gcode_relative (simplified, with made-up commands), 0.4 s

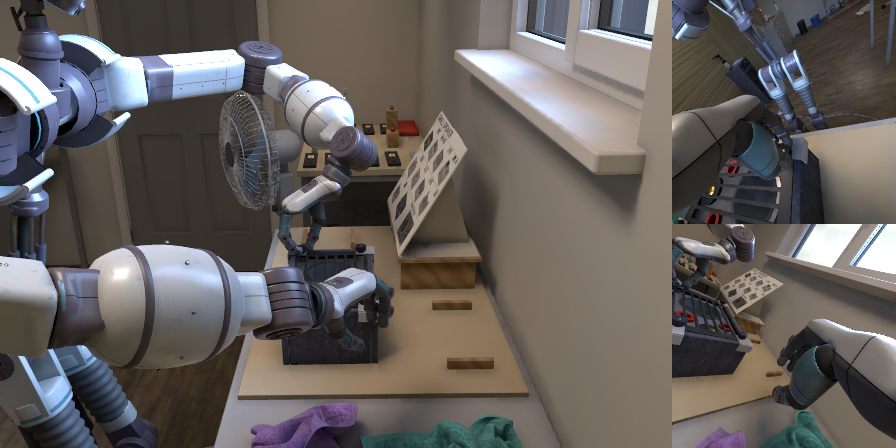R 631 -267 1035, 32 35 -88, 59 66 47, 36, tips 21 29 153, 34 86 155, 9 86 154. L 497 163 1005, -3 -2 -100, 92 40 -4, 11, tips 21 -43 152, 34 -75 154, 7 -73 153. Base. Camera 606 -1193 1588, -2 93 -37, 100 1 -3

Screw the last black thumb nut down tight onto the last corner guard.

T2 G91 G1 X-0.6 Y-1.4 Z0.1 A0.0 B0.1 C-28.6 S0.0
T2 M100 (thumb) 0.2 -0.6 -1.0
